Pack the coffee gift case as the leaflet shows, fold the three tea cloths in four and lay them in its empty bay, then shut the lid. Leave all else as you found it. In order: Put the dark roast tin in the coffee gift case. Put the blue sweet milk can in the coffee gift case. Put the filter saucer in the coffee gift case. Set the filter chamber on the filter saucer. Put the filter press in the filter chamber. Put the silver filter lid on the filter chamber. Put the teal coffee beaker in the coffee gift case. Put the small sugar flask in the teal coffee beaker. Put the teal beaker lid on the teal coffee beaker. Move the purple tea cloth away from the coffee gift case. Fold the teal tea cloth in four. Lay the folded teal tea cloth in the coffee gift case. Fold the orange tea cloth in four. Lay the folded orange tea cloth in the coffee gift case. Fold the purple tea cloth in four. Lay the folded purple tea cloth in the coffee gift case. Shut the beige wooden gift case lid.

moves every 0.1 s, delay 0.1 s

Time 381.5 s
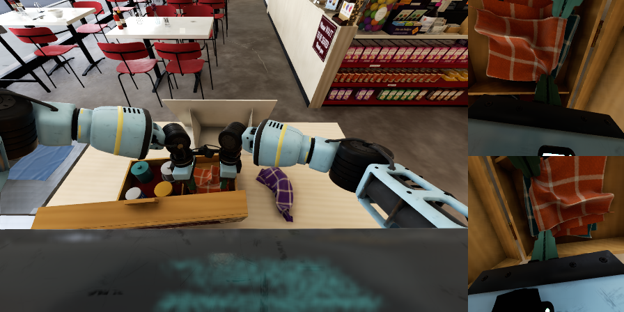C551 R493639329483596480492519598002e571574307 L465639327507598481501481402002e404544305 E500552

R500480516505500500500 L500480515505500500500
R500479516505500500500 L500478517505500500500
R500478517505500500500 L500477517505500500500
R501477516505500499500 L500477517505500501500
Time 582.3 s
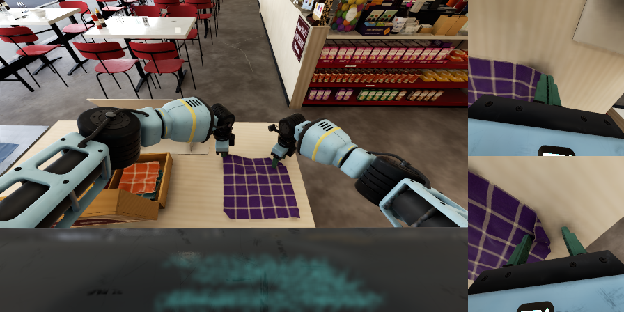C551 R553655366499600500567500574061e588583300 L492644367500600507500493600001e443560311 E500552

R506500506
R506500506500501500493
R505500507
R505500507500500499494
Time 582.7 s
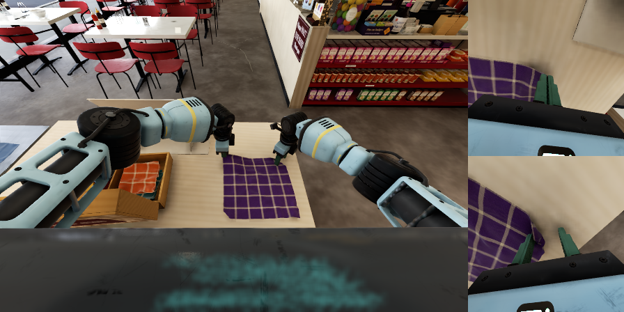C551 R556656369499600500567501574048e586582301 L492644367500600507500493600001e443560311 E500552

R505499506
R506500506500500500493
R506501506
R505500506500500500495
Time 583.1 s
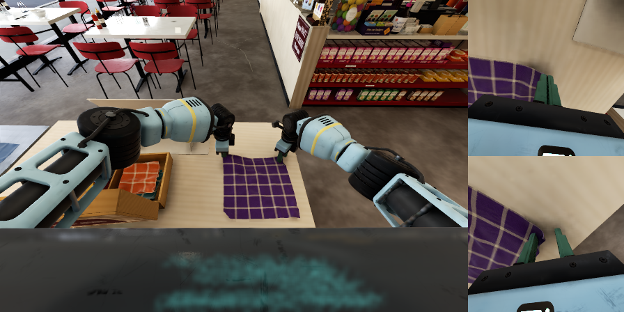C551 R558655372500600500567500574035e584581302 L492644367500600507500493600001e443560311 E500552

R505500506
R504500505
R503500504
R502500503
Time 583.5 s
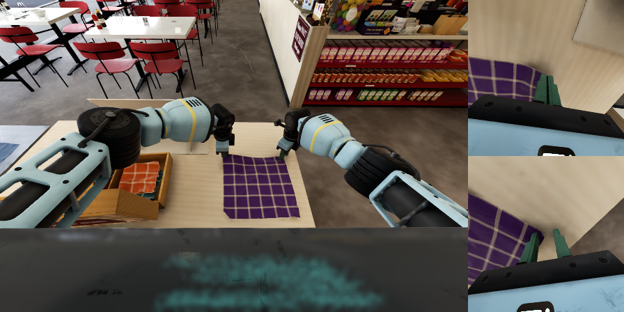C551 R560655374500600500567500574030e581580303 L492644367500600507500493600001e443560311 E500552

hold
R501500500500500500497
hold
hold
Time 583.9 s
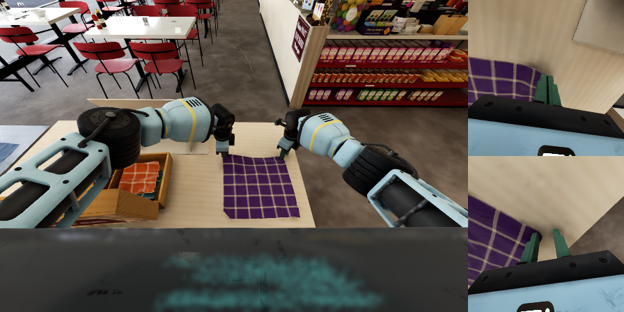C551 R561655375500600500567500574027e581579303 L492644367500600507500493600001e443560311 E500552

hold
hold
R499496499
R499492499500499500500
R499488498500498500500
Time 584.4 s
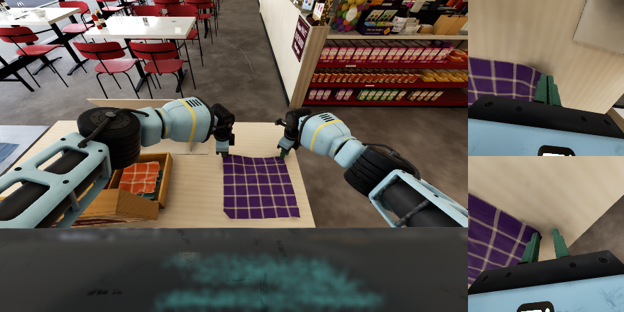C551 R561653374500600500566500575027e583579303 L492644367500600507500493600001e443560311 E500552

R497485497500497500500
R496482495500496500500
R494480493500496500500e516493498
R491481488500495500500
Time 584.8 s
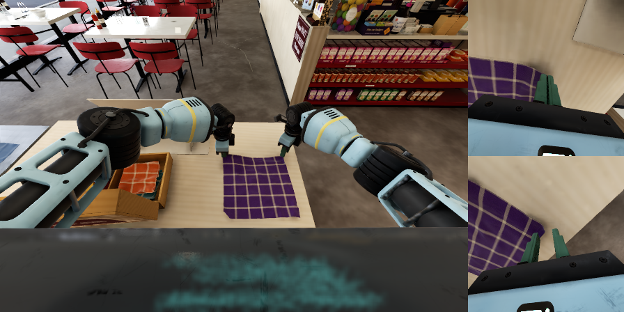C551 R558645372500600500562500578027e589577303 L492644367500600507500493600001e443560311 E500552

R487483482500493500500
R483488475500491500500 L500500500
R481490472500491500500
R479492470499491500500
